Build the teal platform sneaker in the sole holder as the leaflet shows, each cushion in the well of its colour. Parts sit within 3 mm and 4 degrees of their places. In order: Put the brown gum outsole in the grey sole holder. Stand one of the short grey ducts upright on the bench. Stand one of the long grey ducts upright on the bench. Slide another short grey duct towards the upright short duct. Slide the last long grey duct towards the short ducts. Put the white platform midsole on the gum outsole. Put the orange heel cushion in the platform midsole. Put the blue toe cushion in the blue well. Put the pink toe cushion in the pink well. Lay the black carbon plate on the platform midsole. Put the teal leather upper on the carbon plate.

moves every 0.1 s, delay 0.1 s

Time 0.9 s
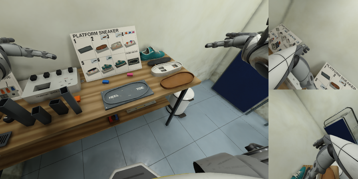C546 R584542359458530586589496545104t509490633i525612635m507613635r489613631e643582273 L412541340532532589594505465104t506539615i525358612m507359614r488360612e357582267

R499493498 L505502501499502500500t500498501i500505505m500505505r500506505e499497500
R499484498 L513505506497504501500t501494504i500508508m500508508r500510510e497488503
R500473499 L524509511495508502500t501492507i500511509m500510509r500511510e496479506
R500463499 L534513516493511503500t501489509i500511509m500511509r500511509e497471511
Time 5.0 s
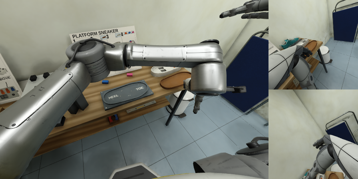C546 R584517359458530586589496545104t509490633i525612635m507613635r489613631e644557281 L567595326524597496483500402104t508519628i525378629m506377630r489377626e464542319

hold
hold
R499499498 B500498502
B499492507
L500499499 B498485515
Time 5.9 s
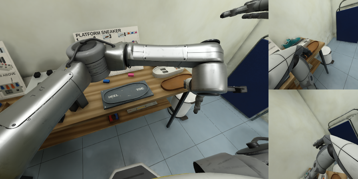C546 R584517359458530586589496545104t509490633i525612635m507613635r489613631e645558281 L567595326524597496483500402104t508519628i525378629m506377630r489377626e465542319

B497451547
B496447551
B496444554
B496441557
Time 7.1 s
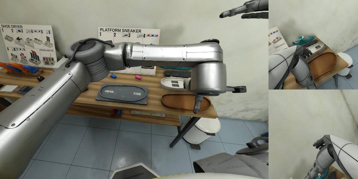C546 R583517359458530586589496545104t509490633i525612635m507613635r489613631e645557284 L566595326524597496483500402104t508519628i525378629m506377630r489377626e464542319

B497465534
B497471527
B498479520
B499487513
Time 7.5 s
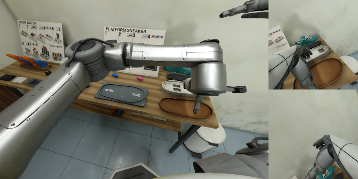C546 R583517359458530586589496545104t509490633i525612635m507613635r489613631e644556281 L566595326524597496483500402104t508519628i525378629m506377630r489377626e463541319

hold
hold
hold
hold
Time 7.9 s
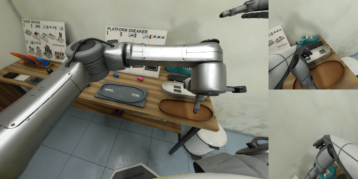C546 R583517359458530586589496545104t509490633i525612635m507613635r489613631e644556281 L566595326524597496483500402104t508519628i525378629m506377630r489377626e464541319

hold
hold
hold
hold
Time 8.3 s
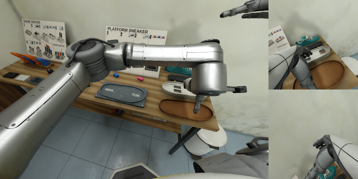C546 R584517359458530586589496545104t509490633i525612635m507613635r489613631e644557281 L567595326524597496483500402104t508519628i525378629m506377630r489377626e464541319

L499507498t500499501i500501500m500501500r500503502e503496499
L500515498t500495502i500502501m500503501e505492498
L500520498t500499501i500500501r500501501e505493498
L500521498t500497501i500499500m500501500r500501500e505495498
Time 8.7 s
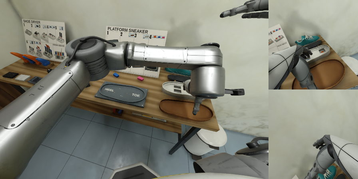C546 R584517359458530586589496545104t509490633i525612635m507613635r489613631e644557281 L567598326524597496483500402104t508518628i525379629m506378630r489379627e465539319

L499522498t500491502i500504501m500503500e504502499
L499522498t500501500i500502501m500500501
L499521499t500503500m500500501
L499519499
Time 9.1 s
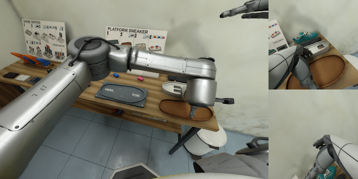C546 R584517359458530586589496545104t509490633i525612635m507613635r489613631e644557281 L567608325524597496483500402104t509512630i525382631m506381631r489380627e466540318

L499515499t500502499e501514500
L499511498e499517500
L500505498
hold
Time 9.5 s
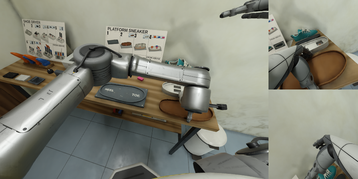C546 R584517359458530586589496545104t509490633i525612635m507613635r489613631e644557281 L567616325524597496483500402104t508517629i525381631m506380632r489380627e467546318

hold
L499499499
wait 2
Lt500497502i500504502m500504502r500502502
Lt501495503i500505503m500505503r500503503
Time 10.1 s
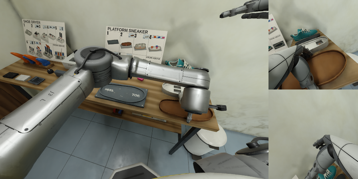C546 R584517359458530586589496545104t509490633i525612635m507613635r489613631e644557281 L567616325524597496483500402104t508517629i525381631m506380632r489380627e467547318

Li500505503m500505503r500504503
Lt501495503i500505503m500505502r500505503
Li500501501m500500499r500506502
Lt501496502m500500499r500506501
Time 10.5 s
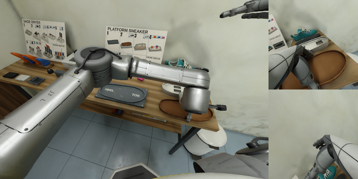C546 R584517359458530586589496545104t509490633i525612635m507613635r489613631e644557281 L567616325524597496483500402104t508513632i525385634m506385635r489384630e467547318

Lt501495501r500501500
hold
Li500504501r500502500
Lt500492502i500507502m500502500r500501500
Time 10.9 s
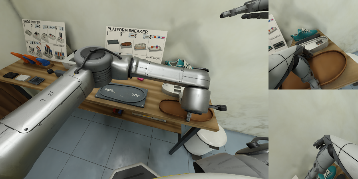C546 R584517359458530586589496545104t509490633i525612635m507613635r489613631e644557281 L567616325524597496483500402104t509509633i525385634m506385634r489386631e467547318

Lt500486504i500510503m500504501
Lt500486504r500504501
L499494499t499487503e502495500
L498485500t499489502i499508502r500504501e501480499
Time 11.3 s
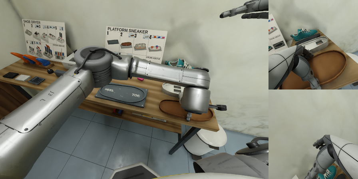C546 R584517359458530586589496545104t509490633i525612635m507613635r489613631e644557281 L567616325524597496483500402102t509505634i525388635m506387634r489388631e467546318

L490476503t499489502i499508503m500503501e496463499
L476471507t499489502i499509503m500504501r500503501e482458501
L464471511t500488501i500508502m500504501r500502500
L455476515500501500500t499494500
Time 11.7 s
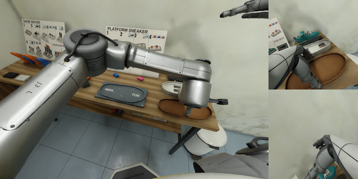C546 R584517359458530586589496545104t509490633i525612635m507613635r489613631e644557281 L562607327524597496483500401088t511496636i524395637m506390635r489391632e463533318

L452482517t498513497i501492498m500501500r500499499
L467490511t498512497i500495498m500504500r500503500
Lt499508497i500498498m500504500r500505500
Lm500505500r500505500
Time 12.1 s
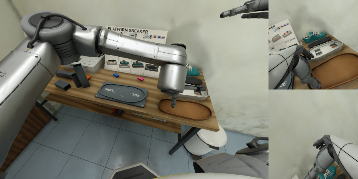C546 R584517359458530586589496545104t509490633i525612635m507613635r489613631e645557281 L545600333525597496482501402093t510502635i525393636m506394635r489393631e445527320

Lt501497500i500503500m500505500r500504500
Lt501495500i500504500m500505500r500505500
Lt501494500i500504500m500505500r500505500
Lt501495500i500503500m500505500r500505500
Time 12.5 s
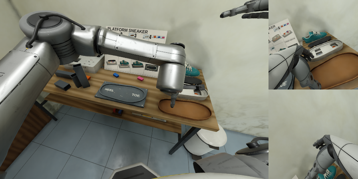C546 R584517359458530586589496545104t509490633i525612635m507613635r489613631e644557281 L545600333524597496482500402083t511498634i525398636m506400635r489399631e445527320

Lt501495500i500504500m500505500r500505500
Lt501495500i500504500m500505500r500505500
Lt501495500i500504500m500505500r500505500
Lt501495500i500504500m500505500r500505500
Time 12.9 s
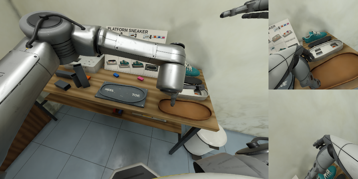C546 R584517359458530586589496545104t509490633i525612635m507613635r489613631e644557281 L545600333524597496482500402071t512492634i525403636m506406635r489405631e445527320

Lt499503500i500501500m500496500r500497500
Lt499508500i500496500m500491500r500492500
Lt498512500i500491500m500488500r500488500
Lt498512500i500489500m500489500r500488500
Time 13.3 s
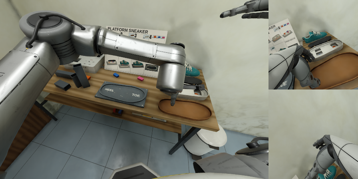C546 R584517359458530586589496545104t509490633i525612635m507613635r489613631e644557281 L545600333524597496482500402073t511493634i525404636m506404636r489404631e445527320

Lt498511500m500489500r500490500
Lt498510499i500490499m500489499r500489499
Lt499510496i500490496m500489497r500489497
Lt499511495i500488495m500489495r500489495
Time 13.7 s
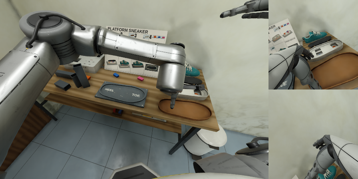C546 R584517359458530586589496545104t509490633i525612635m507613635r489613631e644557281 L545600333524597496482500402104t509509633i525389635m506388635r489388631e445527320

Lt499509495i500491495m500492495r500492495
Lm500495497r500495497
hold
hold
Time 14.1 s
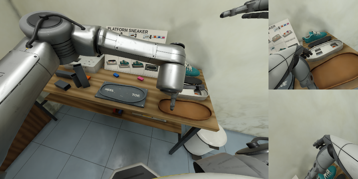C546 R584517359458530586589496545104t509490633i525612635m507613635r489613631e644557281 L545600333524597496482500402104t508519628i525378629m506378630r489378626e445527320

hold
hold
Le499511502
Le495528505
Le494539506
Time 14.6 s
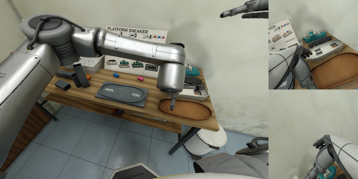C546 R584517359458530586589496545104t509490633i525612635m507613635r489613631e644557281 L545600333524597496482500402104t508520628i525378629m506378630r489377626e444532321

Le494545505
Le496546503
L501500498e499541501
L508501496e510519499
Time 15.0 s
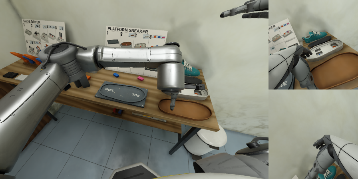C546 R584517359458530586589496545104t509490633i525612635m507613635r489613631e644557281 L545600333524597495482500402104t508520628i525378629m506378630r489377626e442549323

L516503494501499501500
L526505491501499503500
L533506490501499504500e542490495
L532506490501499503500e541488494
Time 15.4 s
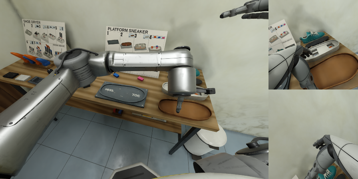C546 R584517359458530586589496545104t509490633i525612635m507613635r489613631e644557281 L556603330520598496483500401104t508520628i525378629m506378630r489377626e455549321

L528506490501499502500e534498493
L521505492
L514505495501500501500
L506503497
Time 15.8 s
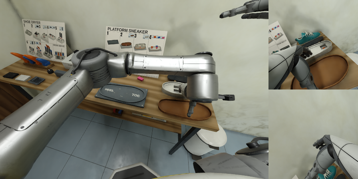C546 R584517359458530586589496545104t509490633i525612635m507613635r489613631e644557281 L565605327518598497484500401104t508520628i525378629m506378630r489377626e465548319

hold
hold
L499499499
L500500499t500497501i500502501m500502501r500502501
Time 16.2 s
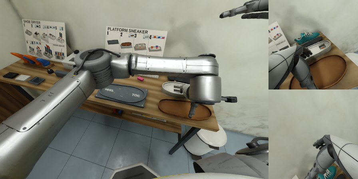C546 R584517359458530586589496545104t509490633i525612635m507613635r489613631e644557281 L566606327517598498484500401104t508520628i525378629m506378630r489377626e467548318

L500507498500499500500t500496501m500501500e504498499
L499515497t500491503i500504502m500502501r500502501e505496500
L499519497t499500500i500499500m500499500r500501501e504501499
L499519498t499497501i500502501m500501501e502514499
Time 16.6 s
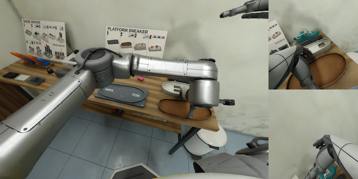C546 R584517359458530586589496545104t509490633i525612635m507613635r489613631e644557281 L566610327517599498485500401104t508514630i525381631m506379631r489379627e468547318

L499515498t499493502i500505502m500503501e501518499
L499511499t500502500i500500501m500501501
L499506499i500498499
Lt499506498i500497499m500499500
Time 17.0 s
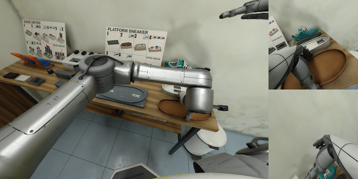C546 R584518359458530586589496545104t509490633i525612635m507613635r489613631e644558281 L566618326517598497485500401104t508515630i525381632m506380632r489380627e468553318

hold
hold
Lt500498501i500503501m500502501r500502501
Lt500495503i500507504m500505503r500505503
Lm500505503r500505503
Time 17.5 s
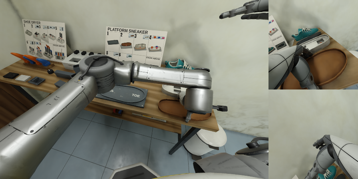C546 R584518359458530586589496545104t509490633i525612635m507613635r489613631e644558281 L566617326517598498485500401104t508516630i525382632m506381632r489381628e468553318

Lt500496503i500505503m500505503r500505503
Lt500496502i500501500m500506501r500506501
Lt501495502m500506501r500506501
Lt501494501m500501500
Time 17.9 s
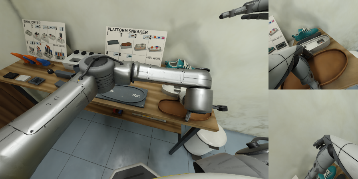C546 R584518359458530586589496545104t509490633i525612635m507613635r489613631e644558281 L566617327517598498485501401104t509511633i525386634m506387635r489388631e468553318

Lt500493502i500504502m500501501r500501500
Lt500486503i500508502m500503500r500502500
Lt500481504i500511503m500506501r500503501
L499498498t499483503r500504501
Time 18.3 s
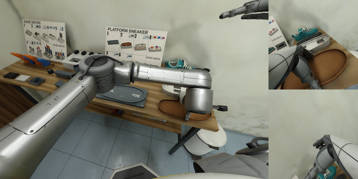C546 R584518359458530586589496545104t509490633i525612635m507613635r489613631e644558281 L566617326517598498485500401104t509508634i525388635m506388635r489389631e468553318

L498490499t499483503i499513503m500508501r500504501e502486500
L495480501t499484502e500471501
L484473504t499485502m500506500e490457502
L471470509t498485502i500509502r500502500e478450503
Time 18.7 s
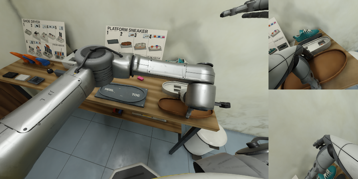C546 R584517359458530586589496545104t509490633i525612635m507613635r489613631e644557281 L564611327517598498485500401095t510504635i525392636m506392636r489392632e468546318

L460473513500501500500t498486502i500509502m500505500r500501500e464462505
L453477515t498487501e454476506
L449483517499501500500t497487501i500509501m500505500r500501500
L447488518t497488501
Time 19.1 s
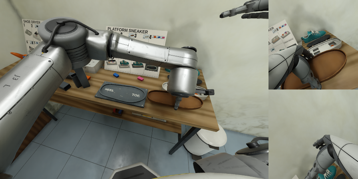C546 R584517359458530586589496545104t509490633i525612635m507613635r489613631e644557281 L547601333518598498484501401091t510501635i525393636m507394636r489393632e453530320

L446493517499501501500t497488501
L447497517t497488500i499508501m500505500r500501500e445506499
L447498517500501501500t496488500e445509496
L447499517t496488500i500508501r500501500
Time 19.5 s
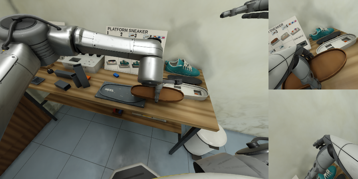C546 R584517359458530586589496545104t509490633i525612635m507613635r489613631e644557281 L525599340517598497482500402088t510500635i525395636m507395636r489394632e429528320

L447500517t496487500i500509501m500505500r500501500
L447501517500501500500t496487500
L448503517t496486500m500505500r500501500
L450505516t496486500i500509501m500505500r500501500
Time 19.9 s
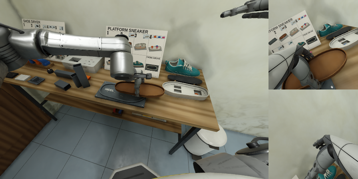C546 R584517359458530586589496545104t509490633i525612635m507613635r489613631e644557281 L500600349517598497481501402086t510499635i525397636m507396636r489395632e401530314

L455506514t495486500m500506500
L462506511500501500500t495486500r500501500
L472505508t495485500r500501500
L480503506t495485500
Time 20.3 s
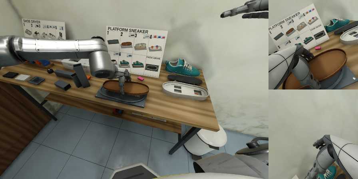C546 R584517359458530586589496545104t509490633i525612635m507613635r489613631e645558281 L484603355518598497479500402085t510499634i526397636m507397636r489396632e388533307

L489501503t495485500r500502500
Lt495486500
Lt495486500i499509501m499506500
Lt494486500r500502500
L500500498t494485499i499509500
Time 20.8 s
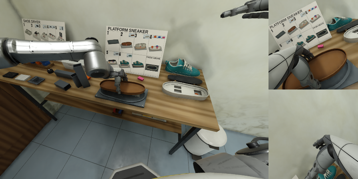C546 R584517359458530586589496545104t509490633i525612635m507613635r489613631e644558281 L481604356517598497480500402084t511498634i525398636m507398636r489397632e386533306

L501506498t494485499m500505500
L502512497500499500500t494484499i500508500m500505500r500502500
L501514497t493484500
L500512498t494483500i500510501m500507500
